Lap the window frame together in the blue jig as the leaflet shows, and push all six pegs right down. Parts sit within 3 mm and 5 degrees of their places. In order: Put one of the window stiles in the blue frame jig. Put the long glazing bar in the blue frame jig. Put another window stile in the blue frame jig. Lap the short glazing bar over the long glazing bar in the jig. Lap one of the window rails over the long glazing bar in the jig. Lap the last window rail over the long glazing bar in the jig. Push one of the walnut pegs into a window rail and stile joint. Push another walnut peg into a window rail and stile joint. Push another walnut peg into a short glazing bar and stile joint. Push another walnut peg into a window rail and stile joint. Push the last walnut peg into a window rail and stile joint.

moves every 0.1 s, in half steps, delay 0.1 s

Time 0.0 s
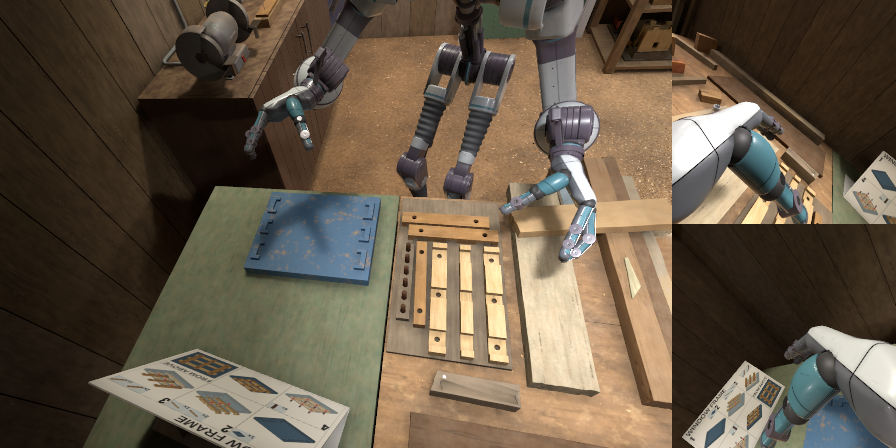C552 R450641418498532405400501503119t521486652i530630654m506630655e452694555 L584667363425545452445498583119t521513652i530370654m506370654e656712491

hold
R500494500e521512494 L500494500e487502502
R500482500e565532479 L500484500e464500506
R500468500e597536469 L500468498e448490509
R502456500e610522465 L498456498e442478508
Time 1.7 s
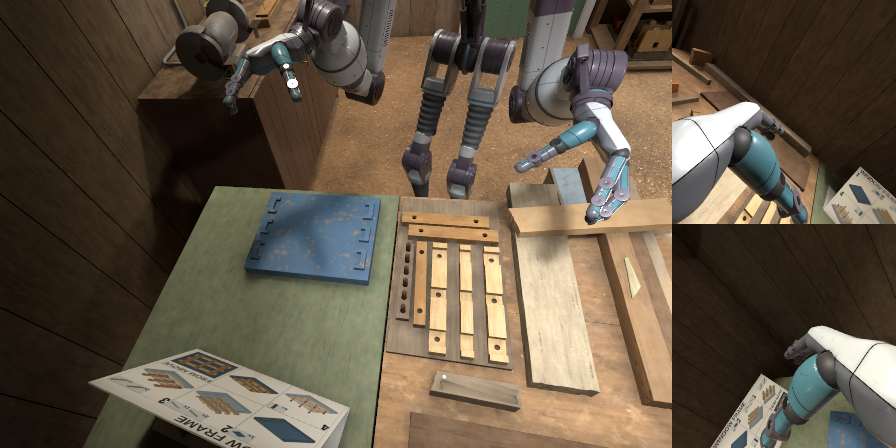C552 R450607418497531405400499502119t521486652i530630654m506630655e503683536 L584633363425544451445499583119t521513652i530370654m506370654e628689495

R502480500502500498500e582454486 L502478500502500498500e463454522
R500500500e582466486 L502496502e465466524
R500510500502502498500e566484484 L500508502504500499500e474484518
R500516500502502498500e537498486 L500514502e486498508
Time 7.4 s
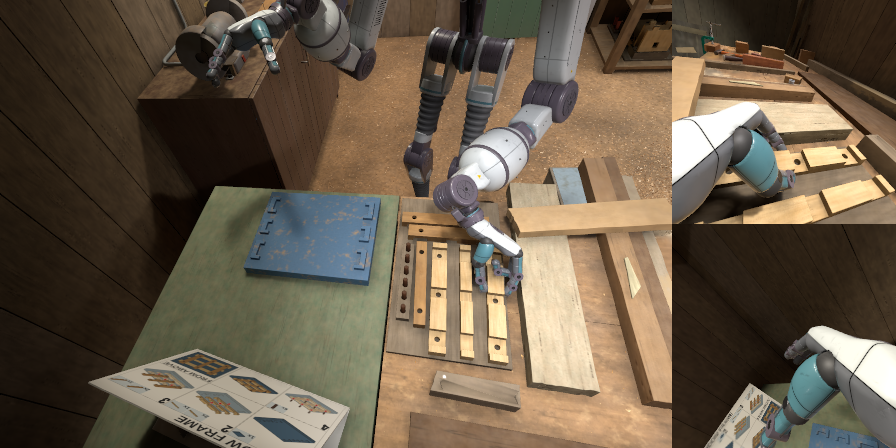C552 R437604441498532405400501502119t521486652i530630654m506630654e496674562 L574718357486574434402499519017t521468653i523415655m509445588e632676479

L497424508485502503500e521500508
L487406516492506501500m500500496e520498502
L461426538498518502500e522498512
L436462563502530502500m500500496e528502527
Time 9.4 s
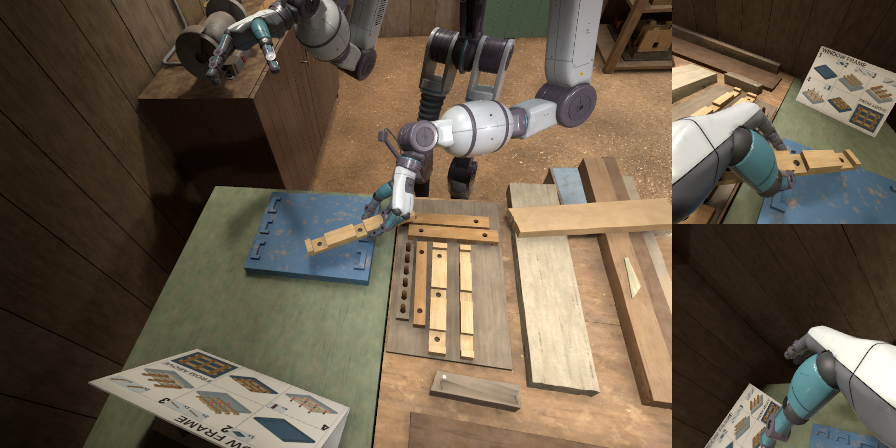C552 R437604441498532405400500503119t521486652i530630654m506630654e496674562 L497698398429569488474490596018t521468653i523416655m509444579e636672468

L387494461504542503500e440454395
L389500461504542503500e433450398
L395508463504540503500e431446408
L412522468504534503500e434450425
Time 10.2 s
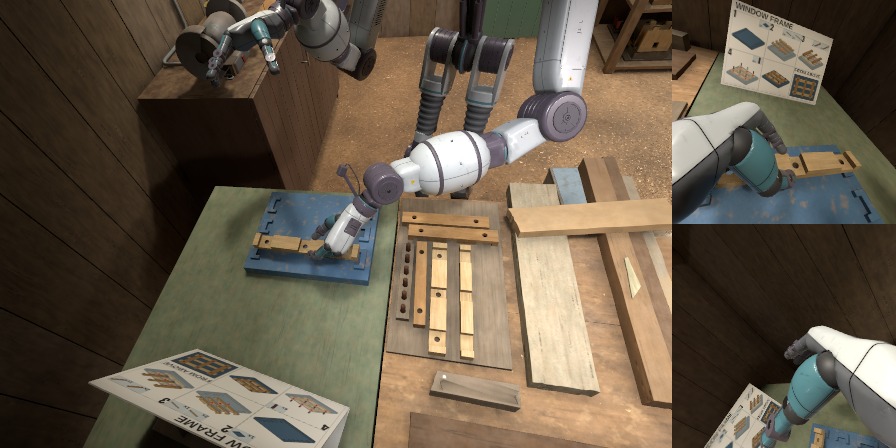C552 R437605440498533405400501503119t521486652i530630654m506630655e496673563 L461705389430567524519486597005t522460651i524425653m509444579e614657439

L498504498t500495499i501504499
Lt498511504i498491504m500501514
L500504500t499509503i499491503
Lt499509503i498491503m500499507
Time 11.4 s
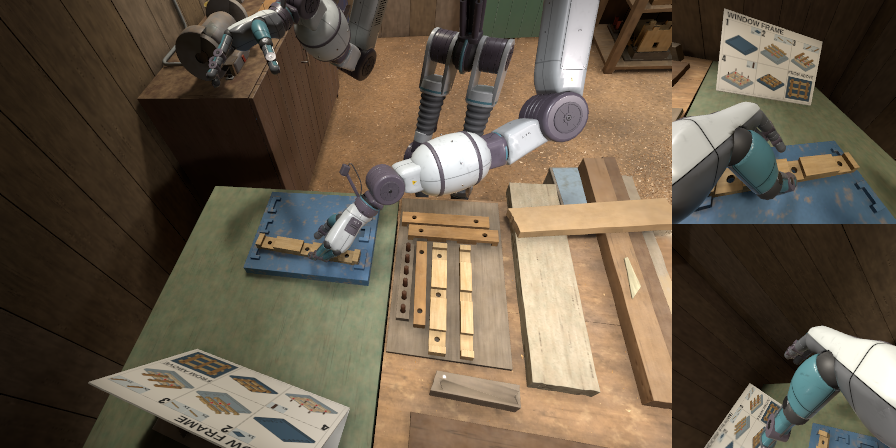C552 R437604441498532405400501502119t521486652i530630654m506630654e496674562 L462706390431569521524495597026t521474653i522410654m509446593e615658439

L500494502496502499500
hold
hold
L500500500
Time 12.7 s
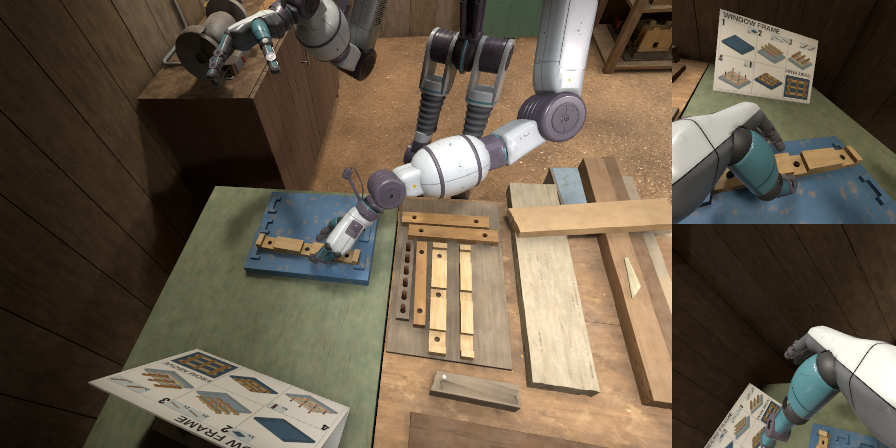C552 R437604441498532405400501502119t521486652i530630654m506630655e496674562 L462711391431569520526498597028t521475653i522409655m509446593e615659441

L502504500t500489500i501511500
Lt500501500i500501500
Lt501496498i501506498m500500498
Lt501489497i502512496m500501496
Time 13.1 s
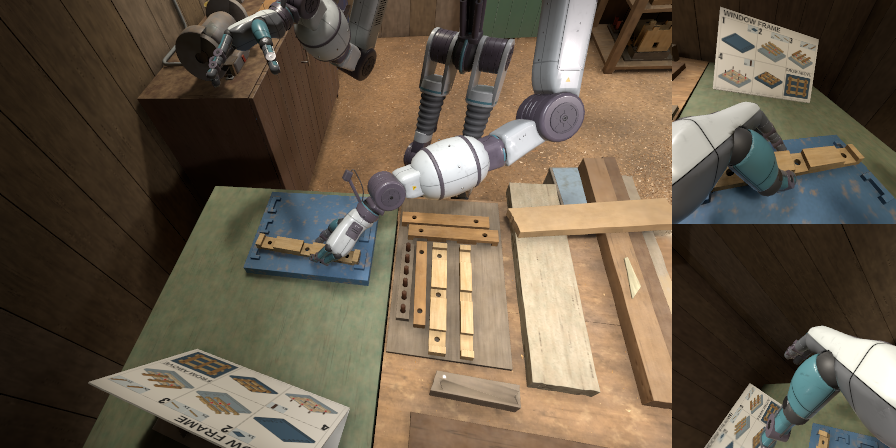C552 R437604441498532405400501502119t521486652i530630654m506630654e496674562 L462712391431569520526498597019t521469654i522414656m509446593e614660442

Lt501485496i502515496
L500500500m500500496
L500498500t501484497i502515497m500500496
L500484498t501485497m500500496e504494489
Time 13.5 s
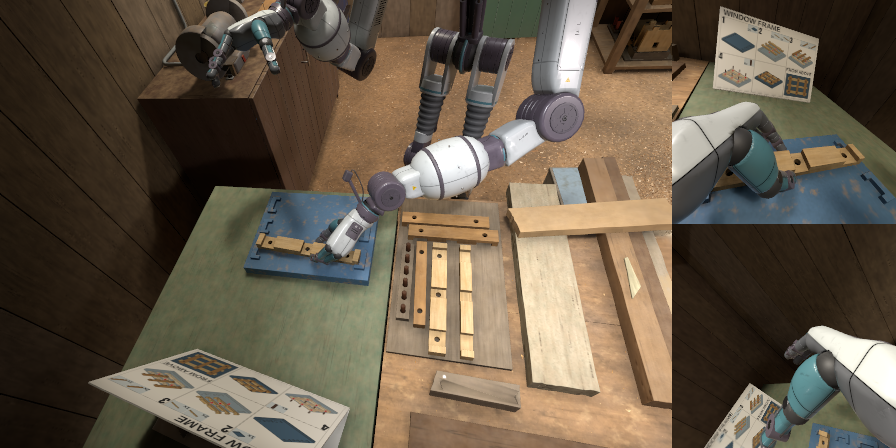C552 R437604441498532405400501502119t521486652i530630654m506630654e496674562 L462712391431569520526498597017t522469653i523416654m509446589e614660442

L500470498504498499500m500500496e505490485
L501470492510494500500m500500496e501490486
L500482490516492501500
L500492490518490499500i502515496m500500496
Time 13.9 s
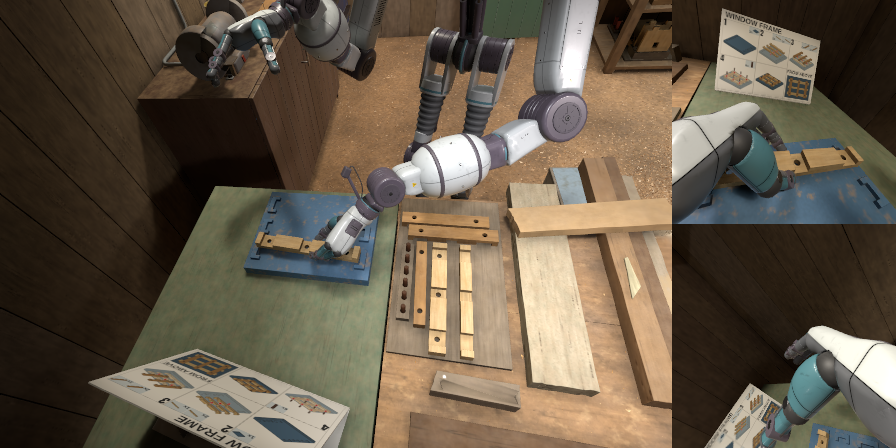C552 R437604441498532405400500502119t521486652i530630654m506630654e496673562 L462708390431569521524495597017t521469653i523416655m509446583e615659440

L499492492516492499500
L501496496510496500500
L502504498m500498499
L500506500
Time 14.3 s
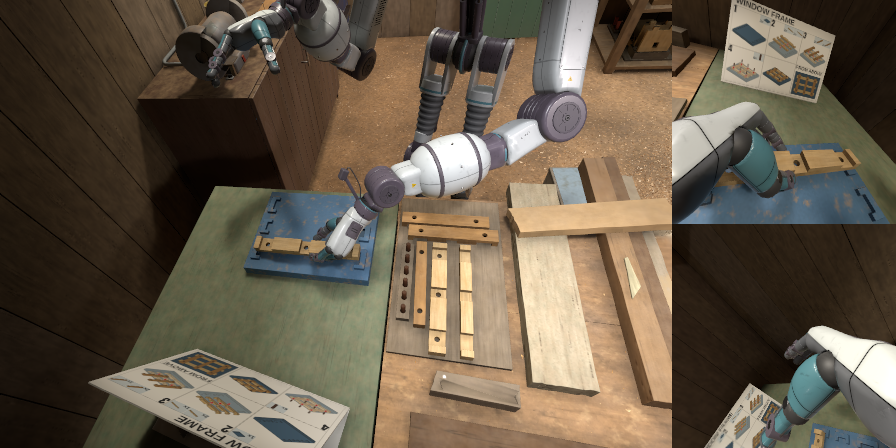C552 R437604441498532405400501502119t521486652i530630654m506630654e496674562 L462707389430567524519484597017t521469653i523416655m509446580e614658438

hold
hold
hold
hold
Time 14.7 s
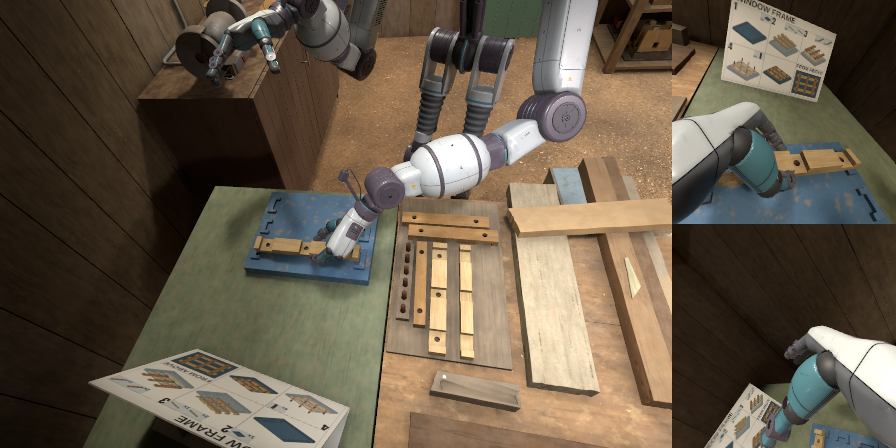C552 R437604441498532405400501502119t521486652i530630654m506630654e496674562 L462707389430567525519484597018t521469653i523416655m509444579e614658439

L500504500500498500500
L498510498502496500500
L498514500
L500512498
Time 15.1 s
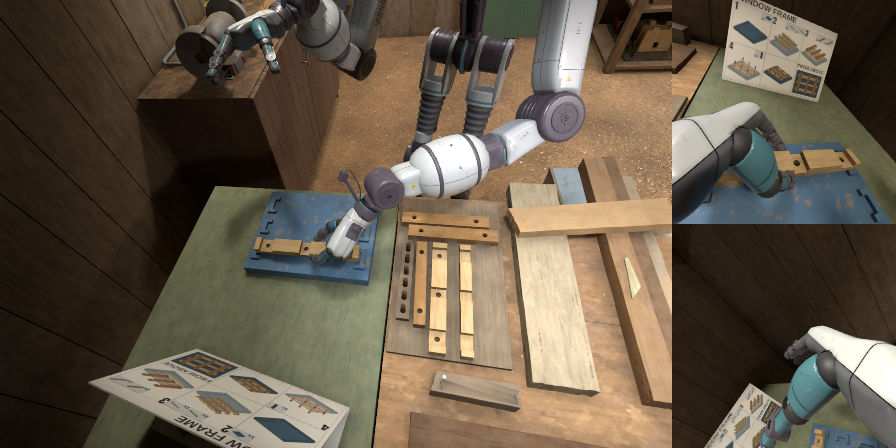C552 R437604441498532405400501502119t521486652i530630654m506630654e496674562 L462708389429567524518484597018t521469653i523416655m509444579e613658439

L500508500
L496506501
L496506501500500502500
L498508500501500504500
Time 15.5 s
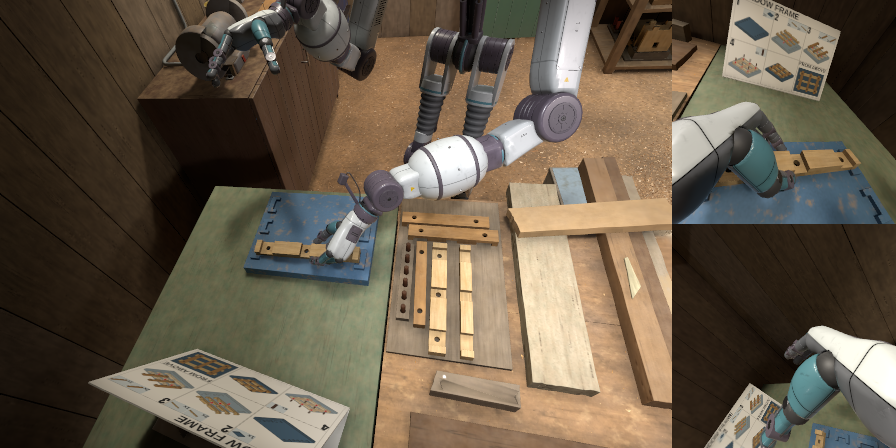C552 R437604441498532405400501502119t521486652i530630654m506630655e496674562 L461710388429566524517483597018t521469653i523416655m509444579e612659440

L500508498501500504500
L499504494
L497502495493500503500
L498504500487500504500
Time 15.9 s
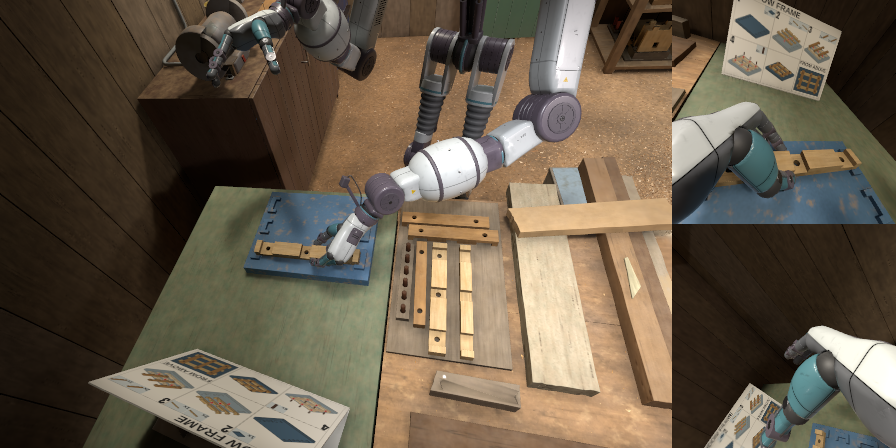C552 R437604441498532405400501502119t521486652i530630654m506630654e496674562 L461712388428565524517483597018t521469653i523416655m509444579e612659441

L499508504483500505500
L499510504481500505500
L499510504485498503500
hold
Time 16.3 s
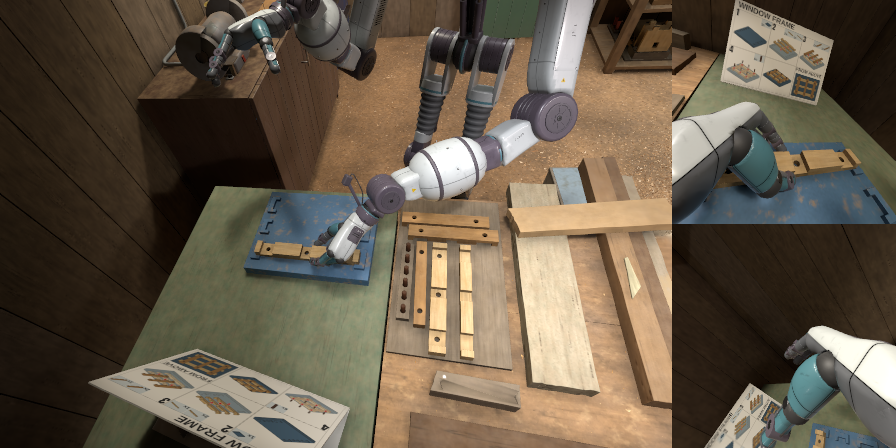C552 R438604441498532405400501502119t521486652i530630654m506630654e496674563 L461713388426565518518494598019t521470653i523417654m509444579e612662445

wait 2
Lt503484497i502513497
Lt501493499i501506499
Lt499500500i500499500
Lt500501500
hold
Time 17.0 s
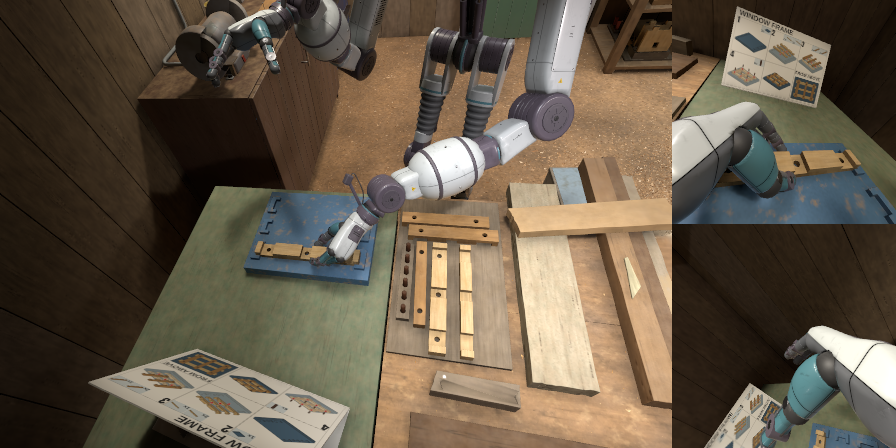C552 R437604441498532405400501502119t521486652i530630654m506630654e496674562 L461713388426565515517497598020t521471653i523416655m509444579e612663448

Lt500501500i500499500
Lt500501500
Lt500505500i499494500m500500501
Lt501505500m500501506
Lt501503500i499495500m500500507
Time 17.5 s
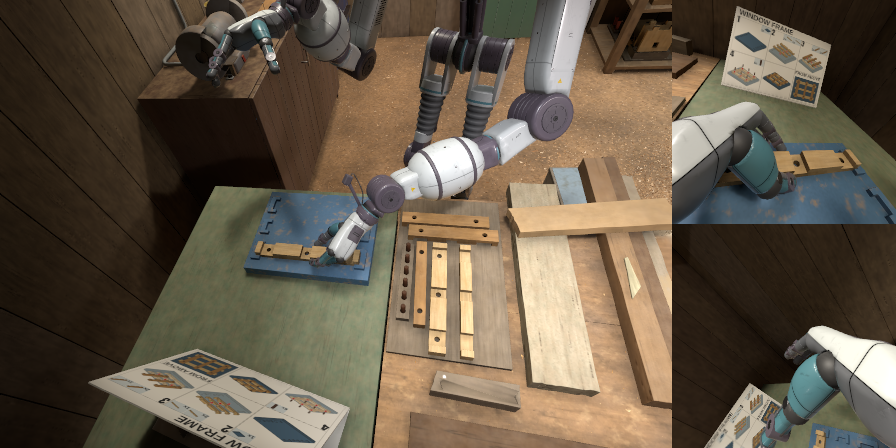C552 R437604441498532405400501502119t521486652i530630654m506630654e496674562 L461713388426565515517497598024t521473653i523413655m509444579e612663448

L500494500m500500507e504494489
L500474500m499499505e509492483
L504450499t500497500i500501500m499501508
L527440495500488498500t500494500i501504500m500501506
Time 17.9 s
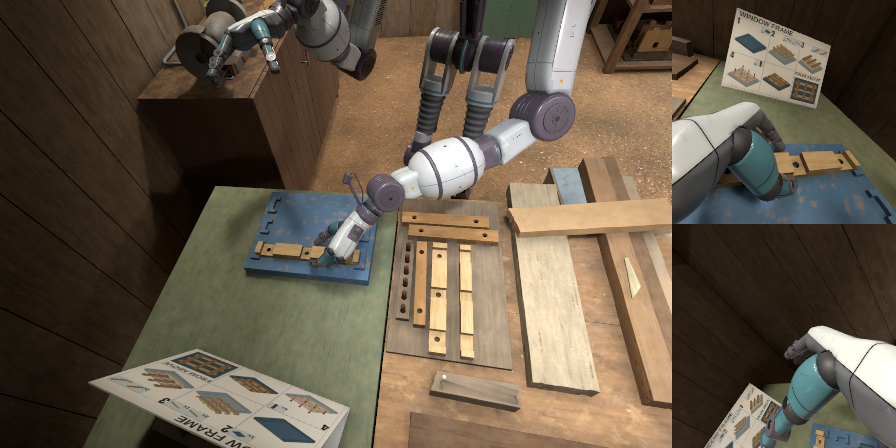C552 R437604441498532405400501502119t521486652i530630654m506630654e496674562 L461711388426565515517497598030t521476653i522409655m509444587e613663446

L555446488500476498500t500495500m500501503
L574468487502466498500t500499500i500501500
L582488483502462498500t500499500i500502500e531534563
L587502481501458496500t500495499i500505499m500500499e527532566
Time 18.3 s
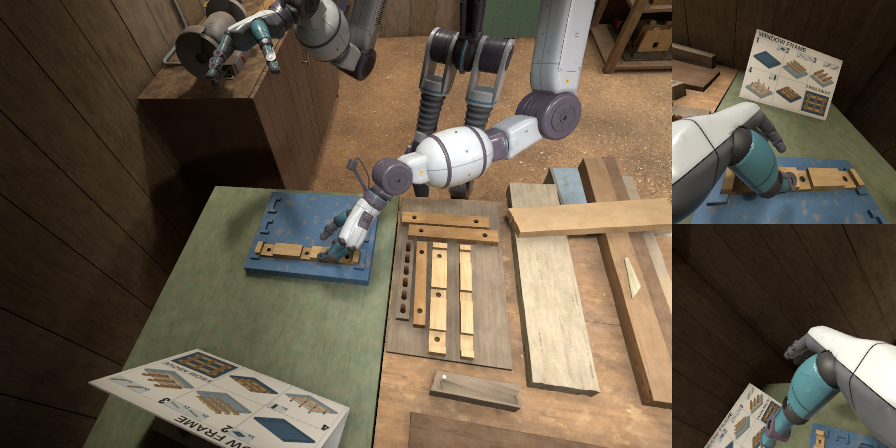C552 R437604441498532405400501502119t521486652i530630654m506630654e496674563 L470701386425566505504496600022t522471653i523412655m508446593e619666452

L587504479501458496500t500499500i500501500m500500501
L587502479501458496500t500498500i500502500m500500501
L587502479500458498500t500502501i500499501
L585504481501458496500t500501500e504518556
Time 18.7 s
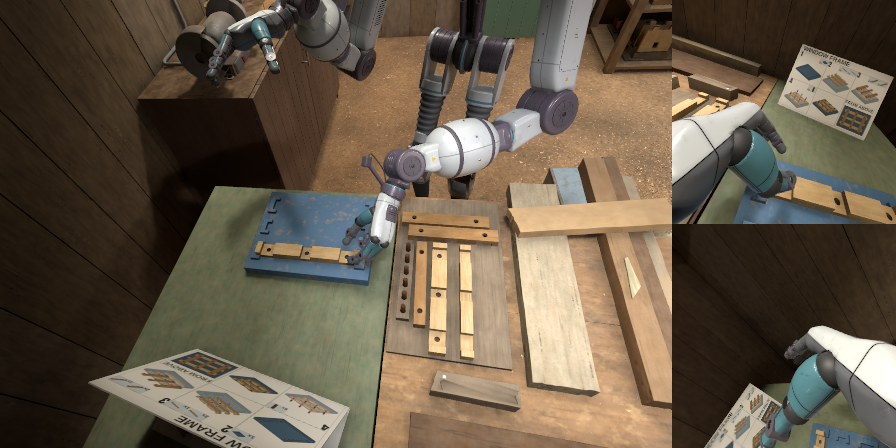C552 R437604441498532405400501502119t521486652i530630654m506630654e496674562 L488701381428568485476495597019t522470653i523414654m508446593e624672465

L585506481501458496500e504512543
L583502479501458496500e514504515
L585506481503458496500e513502506
L585504479501456496500e504504513
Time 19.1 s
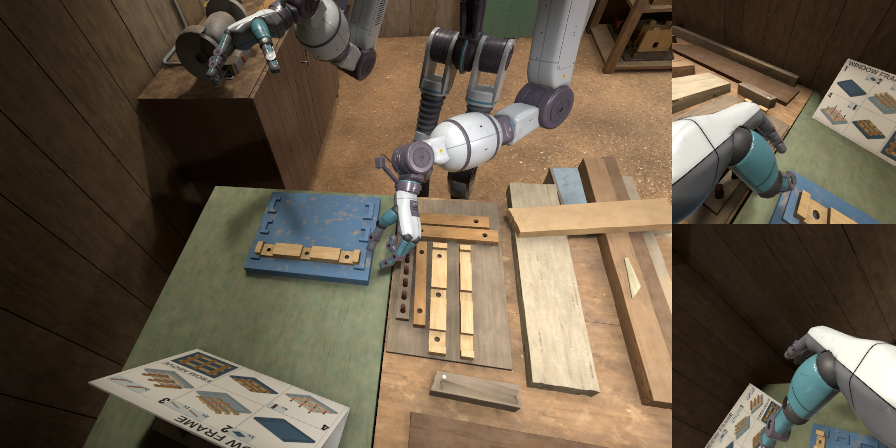C552 R437604441498532405400501502119t521486652i530630654m506630654e496673563 L506701376436569467449495586021t521470653i523413655m508446593e626675473

L583504479501456496500e494506519
L583504479501458496500e505498497
L583504479503458496500e506496487
L584502477503458496500e497498493
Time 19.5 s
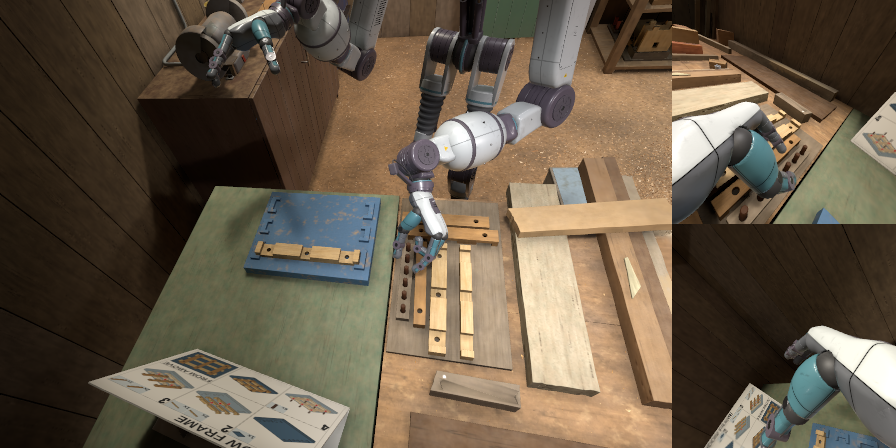C552 R437604441498532405400501502119t521486652i530630654m506630654e496674563 L523702371450571451427495568021t521471653i523413655m508446593e628675475

L581506478503458496500e485504505
L582504476501458496500e480504507
L582504476503458496500e487498492
L580510476503458496500e496492477
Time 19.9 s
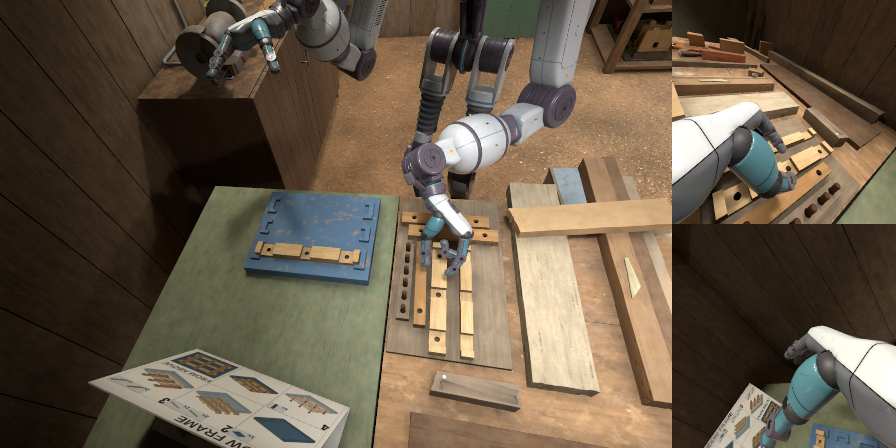C552 R437604441498532405400501502119t521486652i530630654m506630654e496674562 L541703366467572440411496544021t521471653i523413655m508446593e627675475

L575518477503462494500e497490473
L550538485501474496500e494496487
L524548492500486498500
L506542499
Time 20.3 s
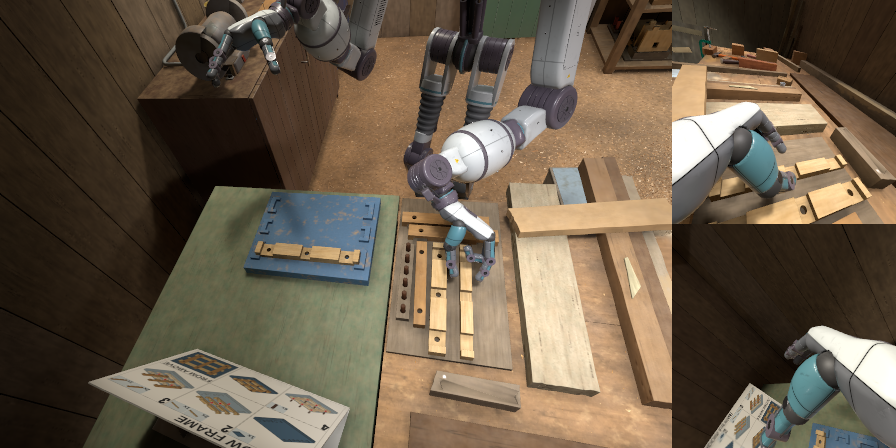C552 R437604441498532405400500502119t521486652i530630654m506630654e496673562 L556706361484574434402498522021t521471653i523413655m508446593e627674471

L500516500
hold
hold
L500502500
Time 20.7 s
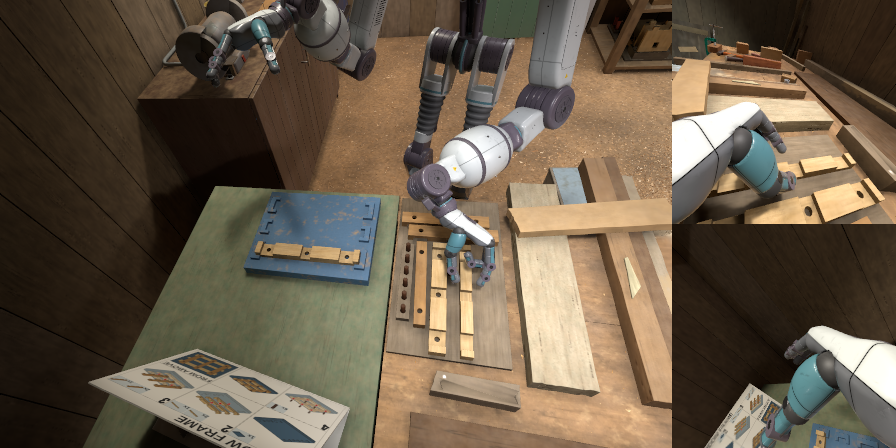C552 R437604441498532405400501502119t521486652i530630654m506630654e496674562 L557711361485574434402498519021t521471653i523413655m508446593e626674472

hold
L500504500
L502514498500500498500
L503528496
L501532496
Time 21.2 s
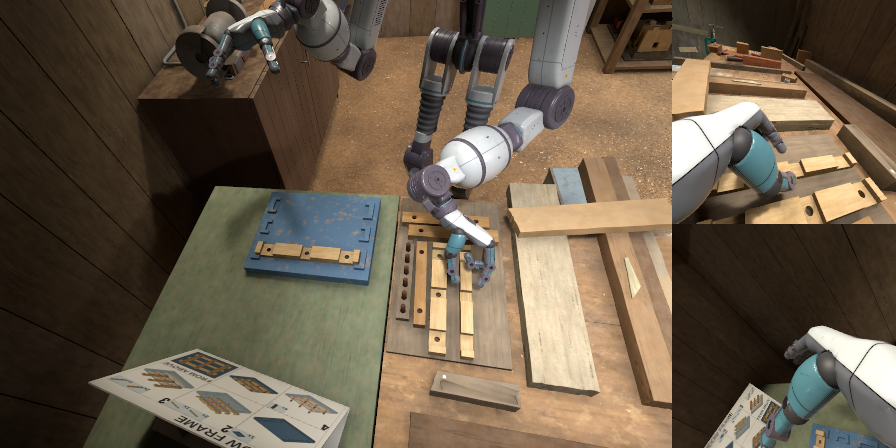C552 R437604441498532405400501502119t521486652i530630654m506630654e496674562 L557713361486574434402498519021t521471653i523413655m508446593e626674472

L500530498t500499500i500503500
L500520500t500495500i500506500
L502512500t500492500i501509500
Lt500490500i501511500
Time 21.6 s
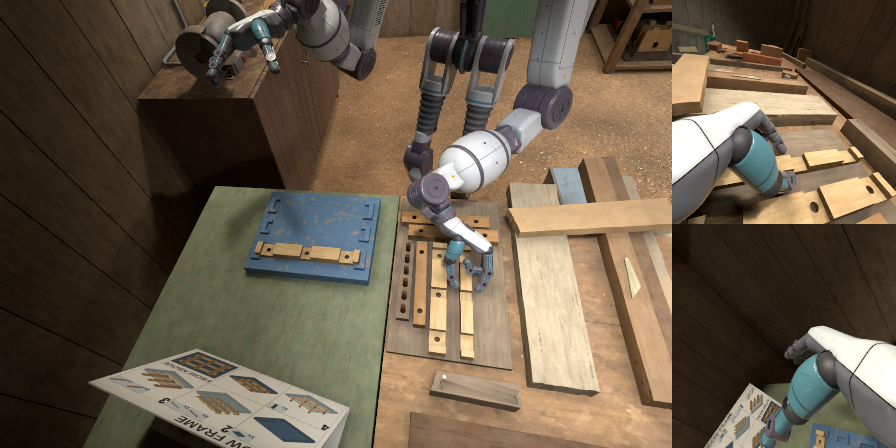C552 R437604441498532405400501502119t521486652i530630654m506630654e496674562 L557719360486574434402499519018t521469653i523416655m508446593e625674472

Lt500503500i501506500
Lt500498499i500505498m500500499
Lt501491497i502510496m500500497
Lt501482495i502513495m500501496
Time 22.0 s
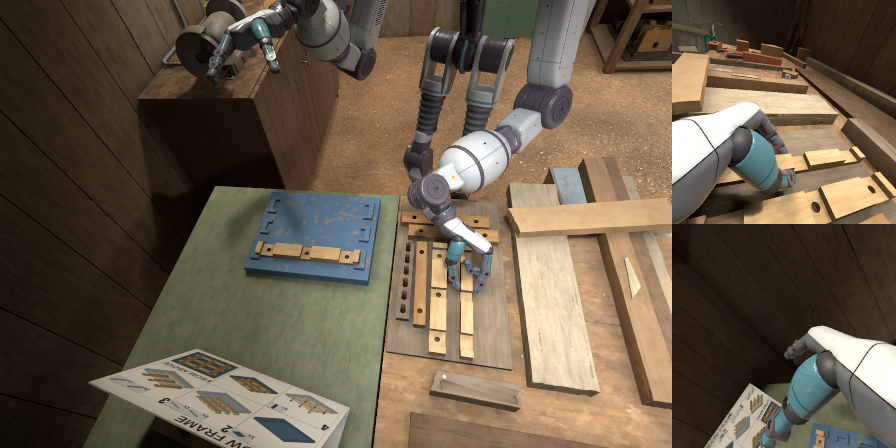C552 R437604441498532405400501502119t521486652i530630654m506630654e496674562 L557719360486574434402499519014t522468653i524422655m508446593e625675472

Lt501482496i502514496m500500496
L500496500498500500500m500500496
L500476502494500501500t502484496m500500496e513498496
L499450504487502502500i503516495m500500496
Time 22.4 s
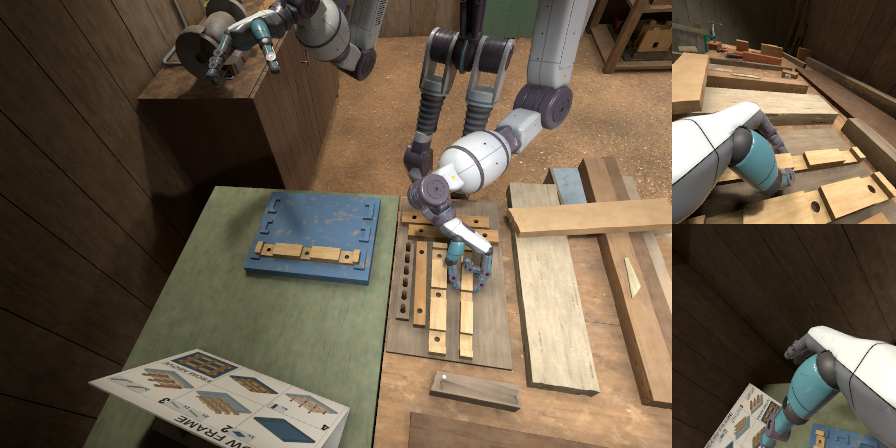C552 R437604441498532405400501502119t521486652i530630654m506630654e496674562 L557719360486574434402499519011t521465653i523422655m508446588e625675472

L495420507489504502500m500500496
L487408518496508501500e516500501
L465428538502518502500i502516495m500500496e521500506
L444464561504530503500e530502516
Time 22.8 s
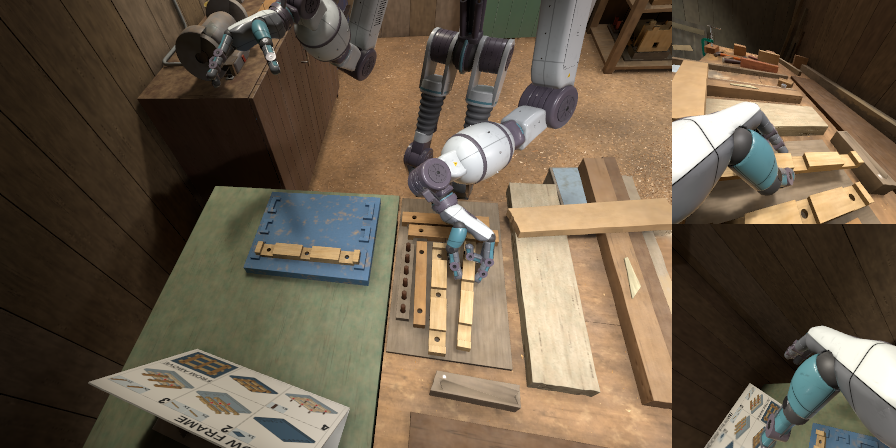C552 R437604441498532405400501502119t521486652i530630654m506630654e496674562 L556704362483570430403499522010t521464653i524422655m509446583e629674472

L432490573504538503500e534504525
L431496575504540503500m500499498e535504523
L429498575504542503500e531502518
L427500574506542503500e528500513
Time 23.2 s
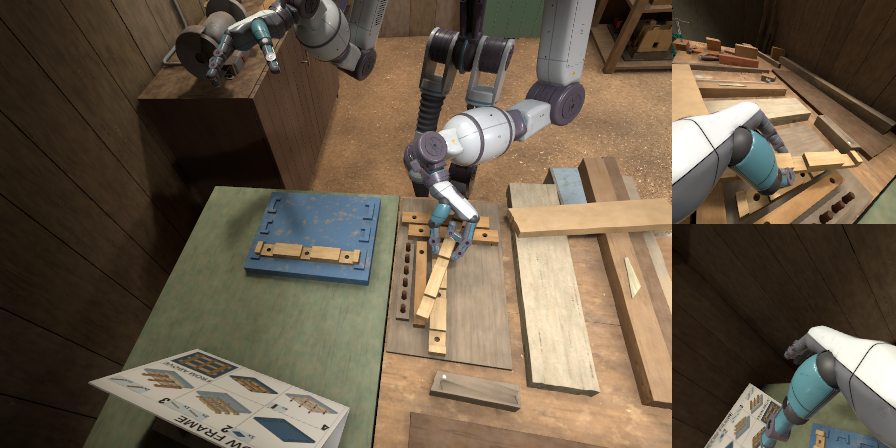C552 R437604441498532405400501502119t521486652i530630654m506630654e496674563 L543700376466571438410496544011t521465653i523422655m509445580e634675476

L427498568506542503500e523498506
L425498564506540503500e518496499
L426500558506540503500e516496493
L424498551505542505500e511494486
